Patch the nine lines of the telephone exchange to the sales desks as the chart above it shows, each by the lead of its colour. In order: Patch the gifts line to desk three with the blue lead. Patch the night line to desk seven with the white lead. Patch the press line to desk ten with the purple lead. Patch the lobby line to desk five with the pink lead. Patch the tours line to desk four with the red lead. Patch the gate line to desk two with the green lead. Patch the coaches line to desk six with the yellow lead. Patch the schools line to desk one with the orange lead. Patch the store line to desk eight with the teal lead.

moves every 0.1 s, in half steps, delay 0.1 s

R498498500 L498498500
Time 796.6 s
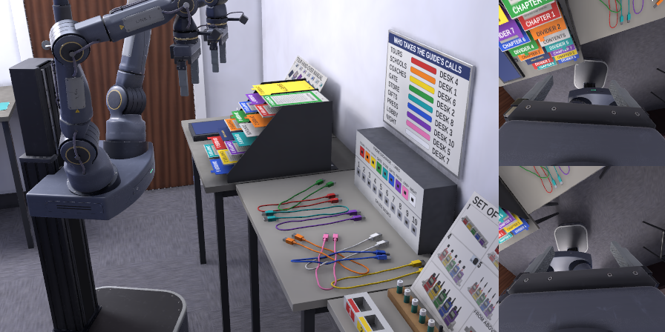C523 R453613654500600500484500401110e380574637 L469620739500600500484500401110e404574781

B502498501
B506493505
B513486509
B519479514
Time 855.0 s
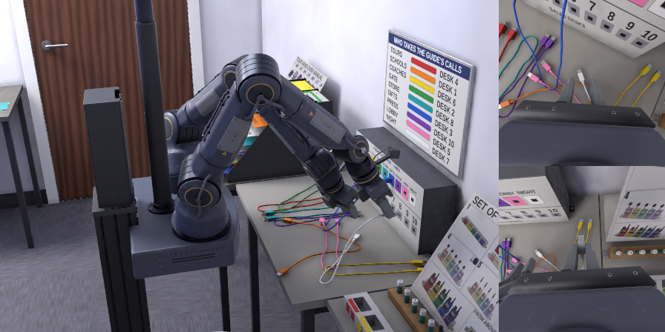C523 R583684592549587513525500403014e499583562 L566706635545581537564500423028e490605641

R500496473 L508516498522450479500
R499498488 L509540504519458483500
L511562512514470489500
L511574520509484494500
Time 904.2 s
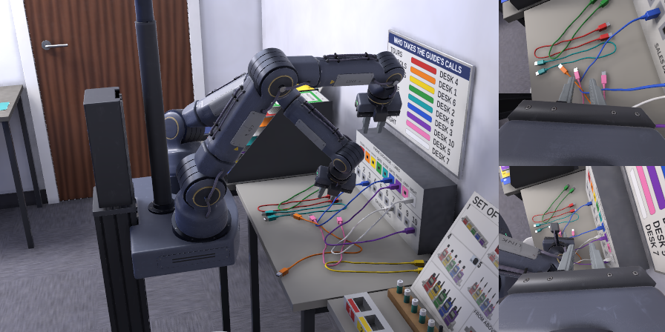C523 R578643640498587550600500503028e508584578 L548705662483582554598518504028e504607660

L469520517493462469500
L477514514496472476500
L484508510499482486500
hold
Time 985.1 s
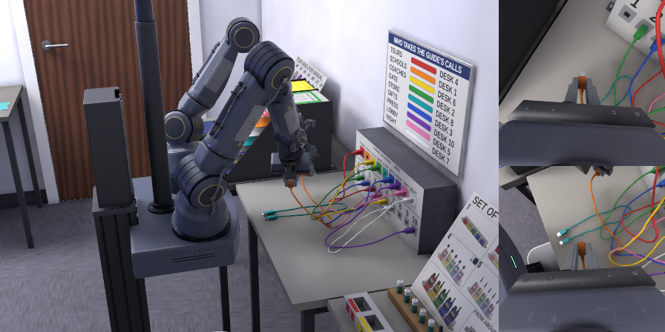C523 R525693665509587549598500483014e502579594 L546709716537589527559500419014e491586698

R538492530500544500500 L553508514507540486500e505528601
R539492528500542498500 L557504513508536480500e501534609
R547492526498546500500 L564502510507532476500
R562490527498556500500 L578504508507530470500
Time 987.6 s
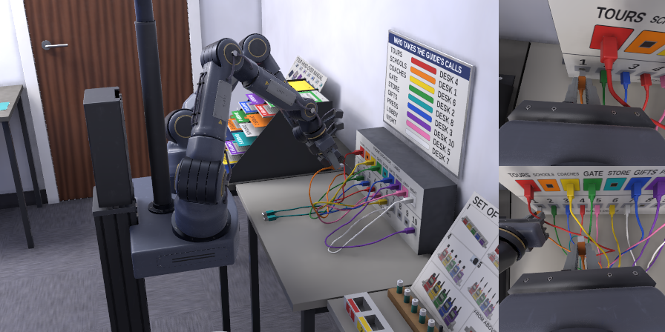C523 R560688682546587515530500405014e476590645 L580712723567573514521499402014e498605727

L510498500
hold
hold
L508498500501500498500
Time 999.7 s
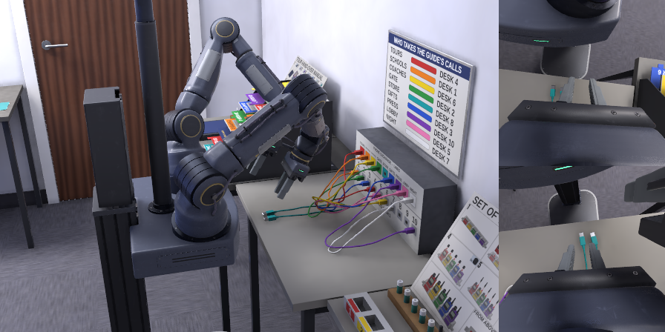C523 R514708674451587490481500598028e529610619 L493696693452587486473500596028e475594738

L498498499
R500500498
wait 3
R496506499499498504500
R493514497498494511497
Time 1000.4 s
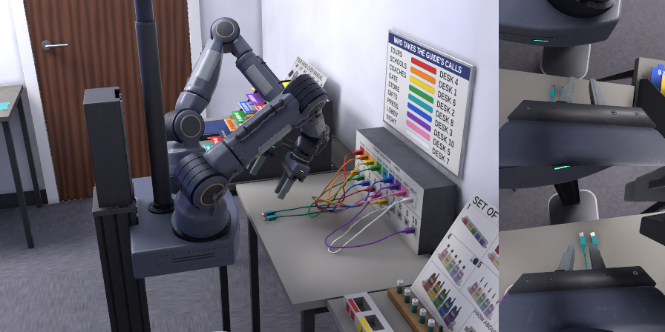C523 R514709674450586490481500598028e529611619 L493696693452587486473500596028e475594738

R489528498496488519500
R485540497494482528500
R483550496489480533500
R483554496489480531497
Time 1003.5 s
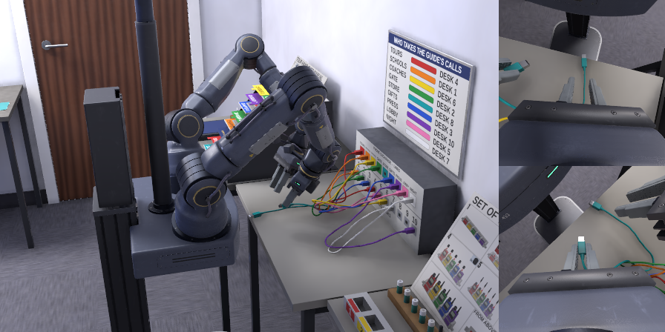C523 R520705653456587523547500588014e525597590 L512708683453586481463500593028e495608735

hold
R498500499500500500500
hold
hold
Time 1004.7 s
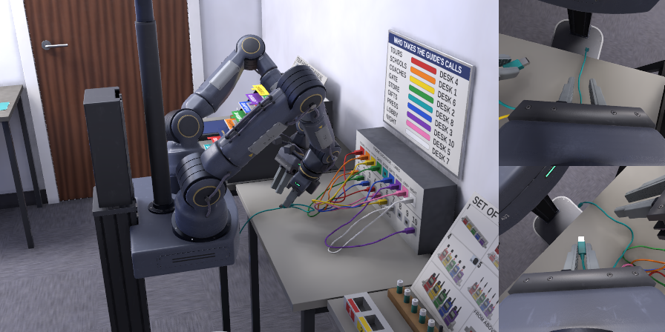C523 R520705653456587523548501588014e525597590 L512708683454587481462500592028e495608735

L493504497501502496500
L486510495504506489497
L475518491508510480500
L466528487512514471500
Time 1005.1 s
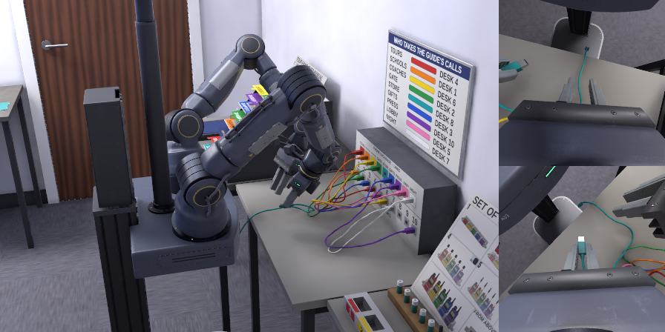C523 R520705653456587523548501588014e525597590 L511710682458589484465501594028e494605734

L459544485513516466500
L459556483511514467500
L468558485505510478500
L482548492
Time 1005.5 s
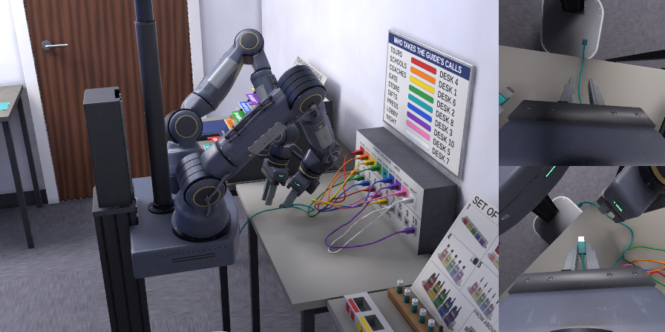C523 R520705653456587523548501588014e525597590 L503720679478597495475500597025e496602725

L489536498
L494524499
L496512499
hold
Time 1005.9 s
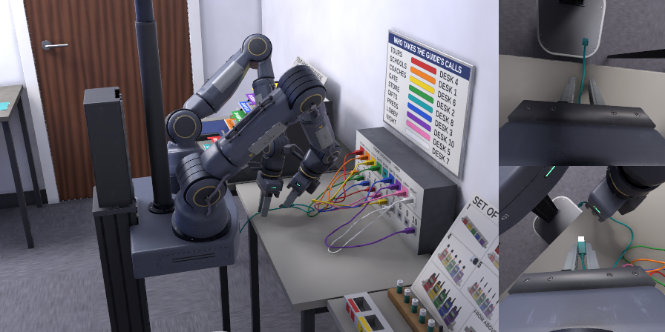C523 R520705653456587523548501588014e525597590 L501728679479598495475500597025e501605724

hold
L498498500500500498475
hold
hold
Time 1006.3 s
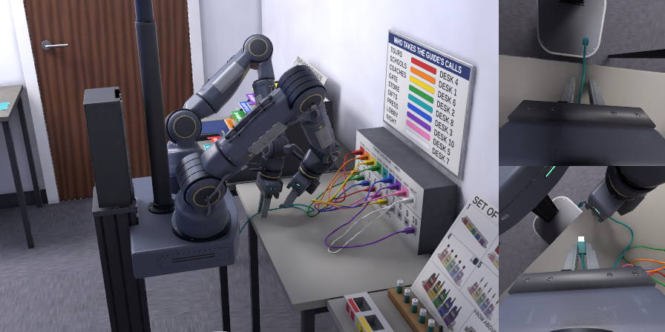C523 R520705653456587523548500588014e525597590 L501728679480598494475501597025e500605724

hold
hold
hold
hold
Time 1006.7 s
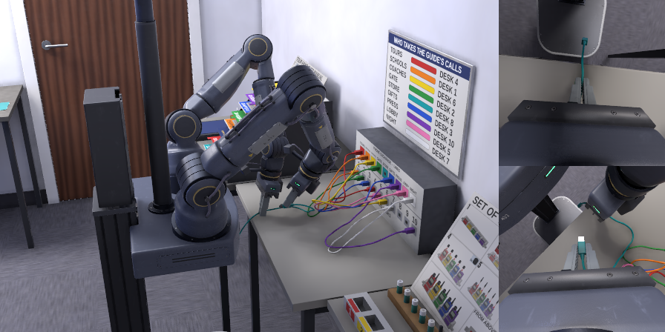C523 R520705653456587523548501588014e525597590 L501728679480598494475501597003e500605724

hold
hold
L500488498500500502500
L498474499499500504500
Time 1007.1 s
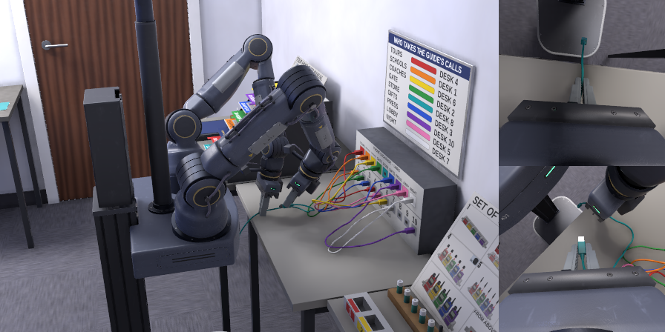C523 R520705653456587523548501588014e525597590 L501727679480598494475500597003e500605724

L498450500499500506500
L498432500498500509500
L500418500498500511500
L500414500496500511500
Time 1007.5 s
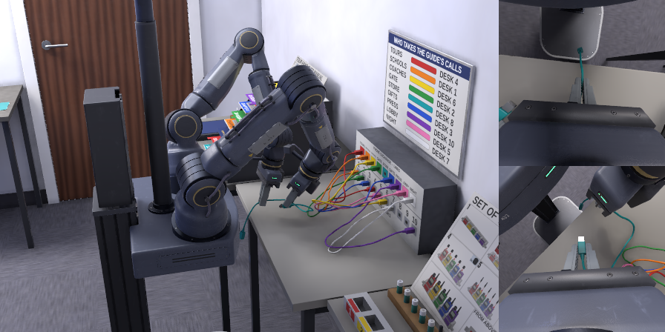C523 R520705653456587523548501588014e525597590 L501714679474596493475500597003e491598728

L500414502496500511500
L505416505497498513500
L520422516496492511500
L535438529498488509500
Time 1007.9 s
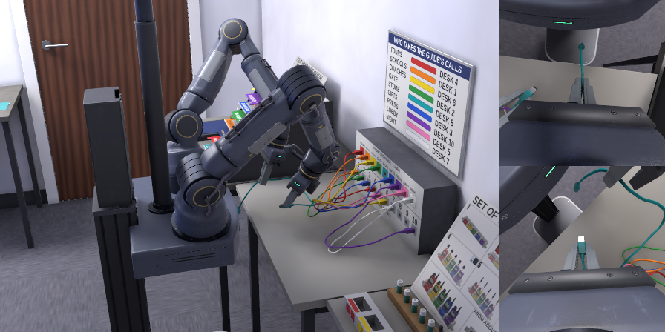C523 R520705653456587523548500588014e525597590 L503696680467594490473501596003e481592731

L549466542499482506500
L558490548499480504500
L561502549500478502500
L556506546502480500500
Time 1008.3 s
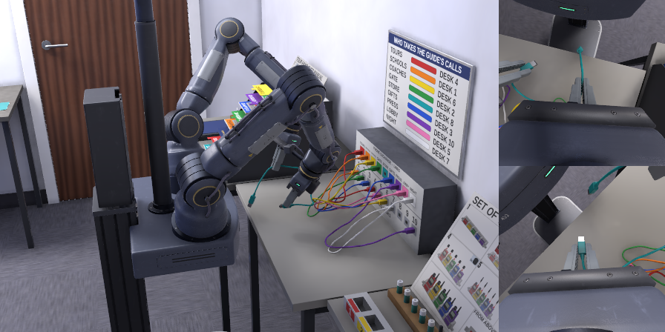C523 R520705653456587523548500588014e525597590 L515692690465592484460500592003e480595735

L541504534501486498500
L528504522500490500500
L512502509
hold
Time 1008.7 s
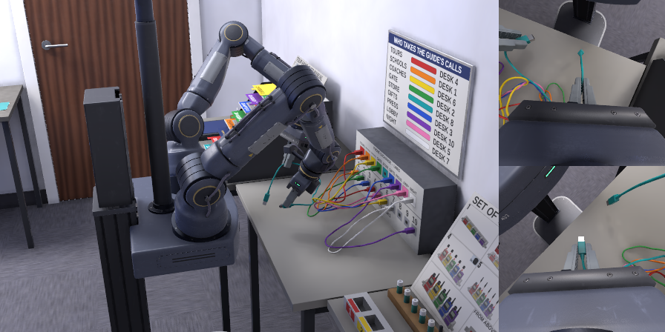C523 R520705653456587523548501588014e525597590 L522693695466592482453500588003e482597736

hold
L498498499
L498500500
L501508504
L506520507
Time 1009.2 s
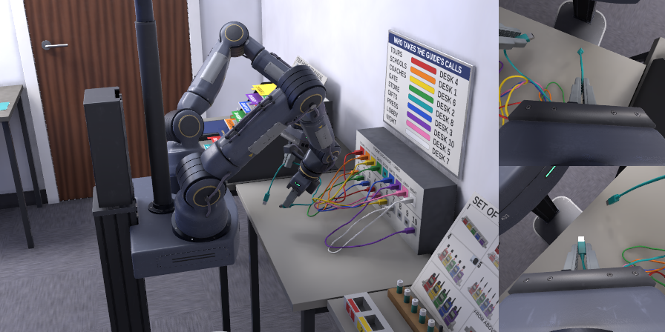C523 R520705653456587523548501588014e525597590 L522693696467593482453500588003e482597736

L514536515501498498500
L520550524
L523556529501498496500
L524554533503496493500
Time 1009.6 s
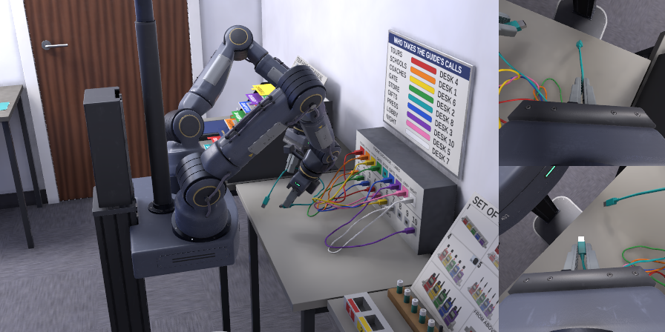C523 R520705653456587523548500588014e525597590 L525702700468593482452500588003e487603739

L523550536506496490500
L523546538506496490500
L523546538506494490500
L525546535506494490500
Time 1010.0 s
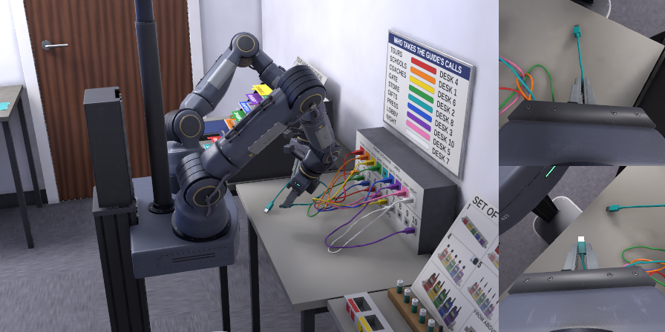C523 R520705653456587523548500588014e525597590 L531713708474595484449500586003e490609741

L522544532506496490500
L519540530
L517534527501498496500
L513530522501498498500
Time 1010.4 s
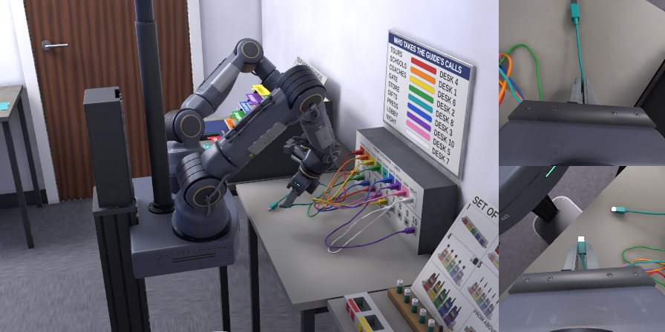C523 R520705653456587523548500588014e525597590 L535722715479597486447500585003e493614743

L510524518
L509520512502500500519
L504510507
hold
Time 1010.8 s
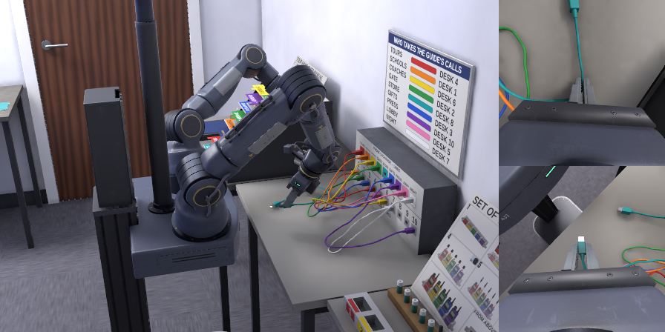C523 R520705653456587523548501588014e525597590 L538727718479597487447500585003e494618743

hold
hold
hold
L500500498
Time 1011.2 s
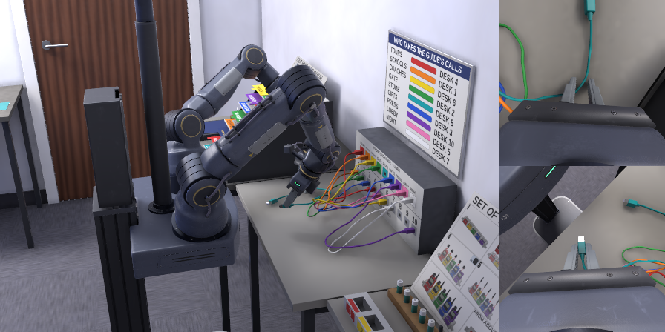C523 R520705653456587523548501588014e525597590 L538727718480597487447500585022e494618743

hold
L498498499
L500488500
L500476500
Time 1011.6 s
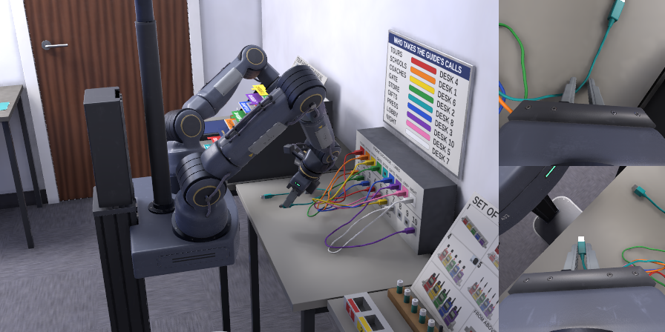C523 R520705653456587523548501588014e525597590 L538727718480597487447500585022e494617743

L500458498498500500500
L495444495499498502503
L477442479496494507500
L455450457491490512504
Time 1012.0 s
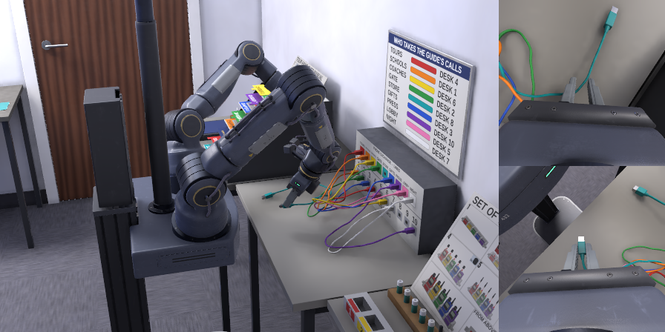C523 R520705653456587523548501588014e525597590 L537718718479597486446500584022e490611743

L437460443486486520500
L429470434485484522500
L434478437484486520500
L443482448485488516500
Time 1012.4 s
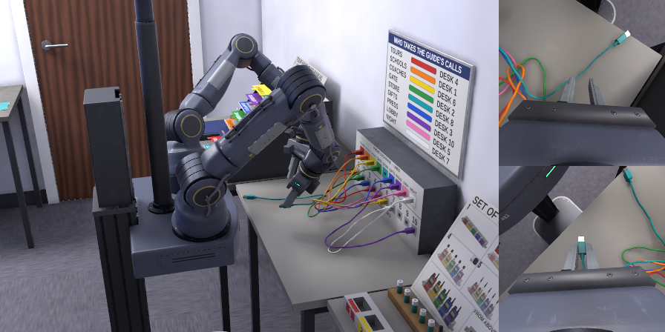C523 R520705653456587523548501588014e525597590 L525711706468591474437500578026e486607743

L458486462491490512500
L474490475494494508500
L487494489
hold
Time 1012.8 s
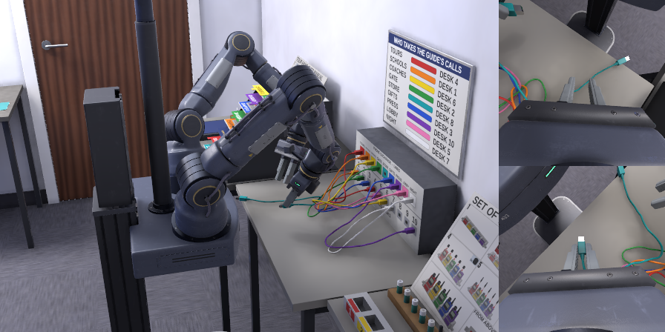C523 R520705653456587523548501588014e525597590 L517708699463587466433500574026e484606744

hold
hold
L494500499500506500500
L486500501500514500500
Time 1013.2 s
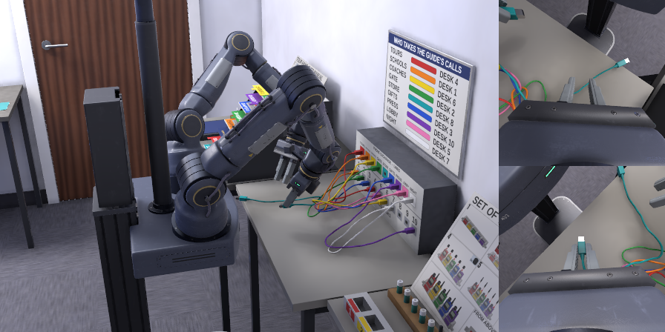C523 R520705653456587523548501588014e525597590 L517708699463587467434500575026e485606744

L475500506500526500500
L465502510500538500500
L456502512500548500500
L450502514500554500500
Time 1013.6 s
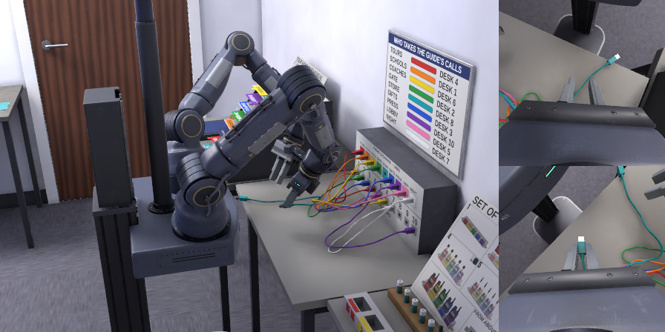C523 R520705653456587523548501588014e525597590 L510709701455587477455501589026e485606743

L446502517500556500500
L448502516502558500500
L450502516502558500500
L450502516500556500500
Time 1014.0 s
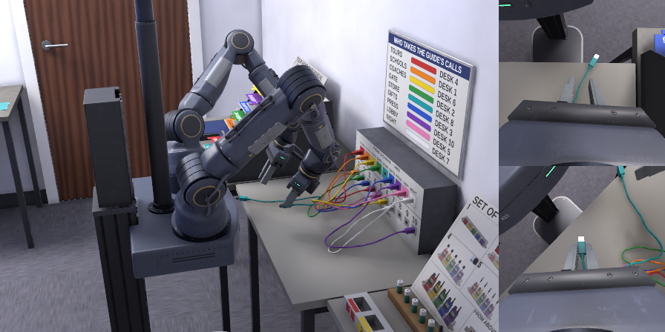C523 R520705653456587523548501588014e525597590 L499709704450587498496500600026e485604741

L454502515500552500500
L462502513500544500500
L473500508500532500500
L485500506500520500500
